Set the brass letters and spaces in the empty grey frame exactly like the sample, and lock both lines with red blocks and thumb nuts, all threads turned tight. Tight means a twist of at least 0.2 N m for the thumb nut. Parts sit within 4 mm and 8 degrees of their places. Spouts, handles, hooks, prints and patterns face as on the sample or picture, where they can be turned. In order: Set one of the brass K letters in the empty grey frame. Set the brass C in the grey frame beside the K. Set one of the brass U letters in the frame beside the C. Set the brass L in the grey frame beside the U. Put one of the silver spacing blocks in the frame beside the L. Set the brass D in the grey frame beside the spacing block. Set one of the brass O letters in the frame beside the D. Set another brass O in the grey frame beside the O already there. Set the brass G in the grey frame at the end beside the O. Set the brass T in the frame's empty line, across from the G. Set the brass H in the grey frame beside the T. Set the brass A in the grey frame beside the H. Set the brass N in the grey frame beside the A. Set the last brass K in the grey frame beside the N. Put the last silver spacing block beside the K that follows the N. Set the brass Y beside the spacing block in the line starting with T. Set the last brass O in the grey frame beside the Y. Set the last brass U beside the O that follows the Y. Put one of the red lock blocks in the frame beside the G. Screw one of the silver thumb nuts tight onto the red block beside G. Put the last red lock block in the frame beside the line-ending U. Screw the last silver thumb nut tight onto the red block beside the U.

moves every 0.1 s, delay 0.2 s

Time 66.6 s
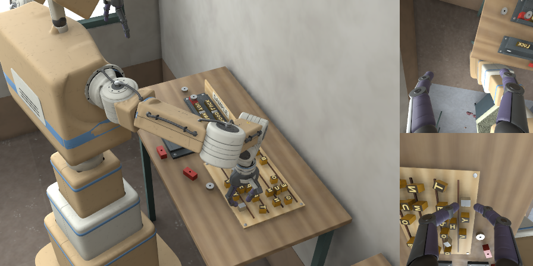C543 R532800496500600500409500458028t500478646i500522647e512700455 L420742656500600500563500423126t500575646i500426647e368659662

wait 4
R499505500499498500500
R499512500499497499500
R499512500500498499500
R499507500
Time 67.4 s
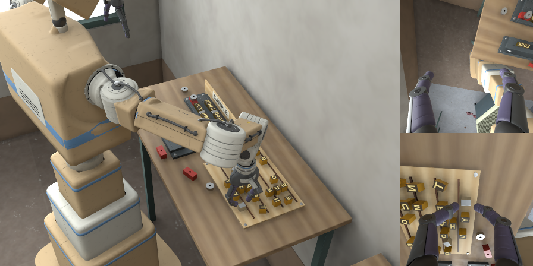C543 R532801496500600500410500456028t500478646i500522647e513701457 L420742656500600500563500423126t500575646i500426647e368659662

R499502500
R499500500500500500500
hold
hold
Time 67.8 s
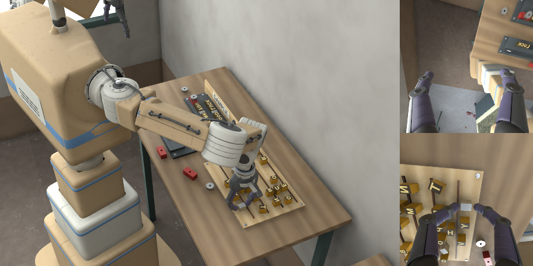C543 R532805496500600500411500455028t500478646i500522647e513702457 L420742656500600500563500423126t500575646i500426647e368659662

R499498500t500505500i500495500
hold
Rt500504500i500495500
Rt500503499i500496499
Rt500508497i500489496
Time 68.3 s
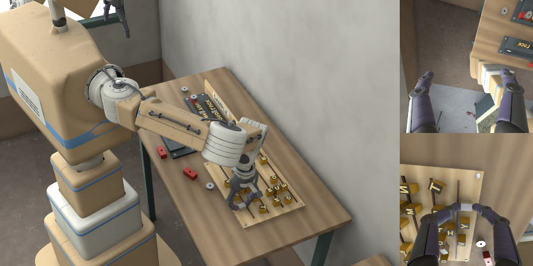C543 R532805496500600500411500455020t500482646i500519647e513702457 L420742656500600500563500423126t500575646i500426647e368659662

Rt500513495i500482493
R499497500i500482492
R498490501t500512495
R496482504i500483493
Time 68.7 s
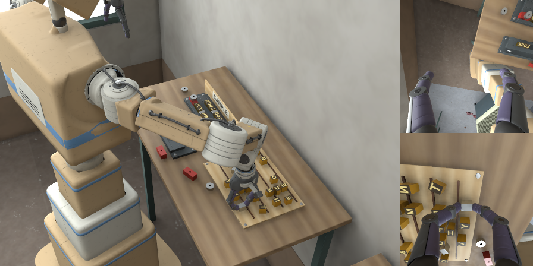C543 R532805496500600500411500455017t500484646i500517646e513702457 L420742656500600500563500423126t500575646i500426647e368659662

R491478514t500511496
R484479526
R479483536
R476488541t500512495
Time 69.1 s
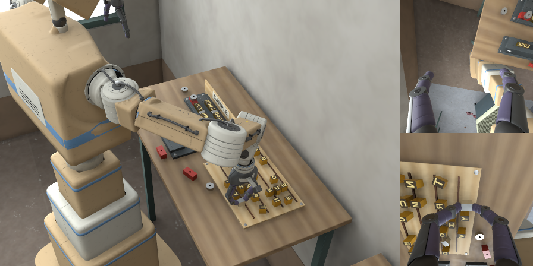C543 R530798500501600500410500455017t500484646i500517646e513700459 L420742656500600500563500423126t500575646i500426647e368659662

R474494542e517495539
R473497544500501500500
R474498544
R473498544
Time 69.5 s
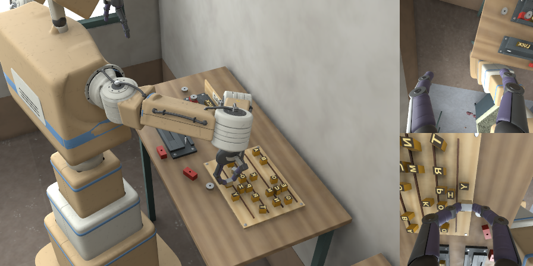C543 R519795517501600499410500455017t500484646i500517646e520698474 L420742656500600500563500423126t500575646i500426647e368659662

R473498543
R474499544
R474499543500501501500
R474499543e494501552
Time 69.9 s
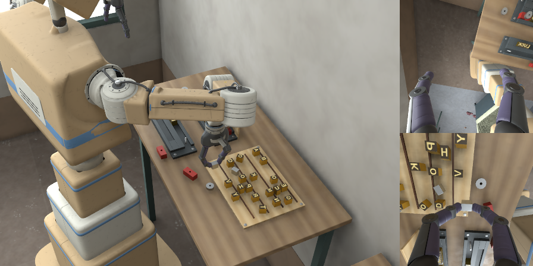C543 R508794536501600499410501456017t500484646i500517646e522699496 L420742656500600500563500423126t500575646i500426647e368659662

R475499543e491500549
R475499543
R474498542501501500500
R474497542
